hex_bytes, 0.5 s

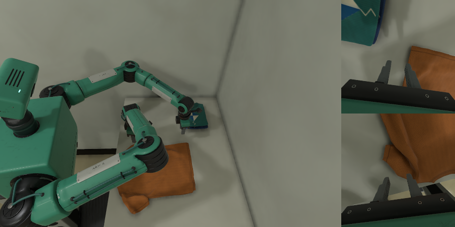R -172 915 657, -1 100 -3, -7 -3 -100, 40. L 103 925 727, 0 100 -1, 15 -1 -99, 33. Base. Camera 1018, 3 73 68, 100 -4 0

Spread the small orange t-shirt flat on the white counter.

8FB6859567BE802A26A2A929A0596D7C380D877B45800800800
